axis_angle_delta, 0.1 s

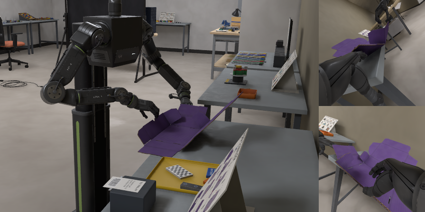R 286 -38 913, 7 50 -86, 86 41 30, 35, tips 13 15 105, 18 63 105, 4 63 105, -10 64 102, -23 65 92. L 301 297 822, 23 -34 -91, -52 75 -41, 81, tips 13 31 89, 17 -110 90, 4 -111 90, -11 -111 87, -26 -106 69. Base. Camera 1200 -1564 1458, -48 84 -27, 87 50 2

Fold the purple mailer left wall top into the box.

right position: 0.6 0.3 -4.0; rotation: 0.45 0.18 -0.88 5.1; gripper: 3.5; thumb: 0.0 0.0 0.0; index: 0.0 0.0 0.0; middle: 0.0 -0.1 0.0; ring: 0.0 0.0 0.0; little: 0.0 0.0 0.0
left position: 0.0 0.0 0.0; thumb: 0.0 0.0 0.0; index: 0.0 0.0 0.0; middle: 0.0 0.0 0.0; ring: -0.1 0.0 0.0; little: 0.0 0.0 0.0
base: 0.0 0.0 0.0
